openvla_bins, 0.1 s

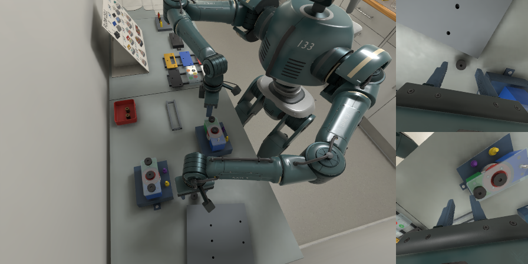R 44 -88 787, -5 57 82, -7 82 -57, 34. L -15 208 669, -4 57 82, -97 18 -17, 62. Base. Camera 711, 4 -56 -83

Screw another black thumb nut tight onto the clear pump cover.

136 131 127 129 123 120 80 128 128 128 128 128 128 145 128 128 128
